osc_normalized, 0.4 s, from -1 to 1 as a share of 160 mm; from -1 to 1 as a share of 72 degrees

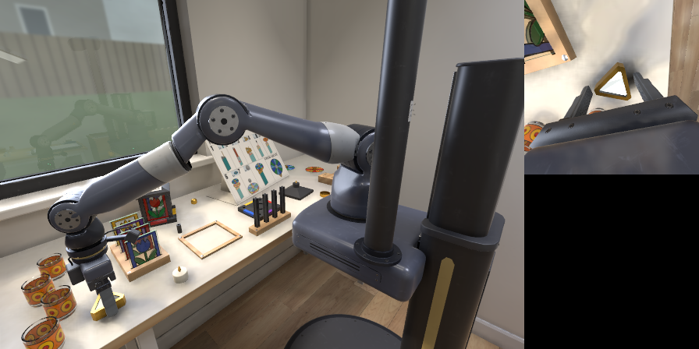R 355 583 21, 0 0 -100, -100 -3 0, 78. Base. Camera -219 605 451, 70 -63 -33, -68 -73 -5

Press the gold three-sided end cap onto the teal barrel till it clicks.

[0.004, 0.000, -0.005, -0.001, 0.000, -0.004, 0.30, 0.000, 0.000, 0.000]
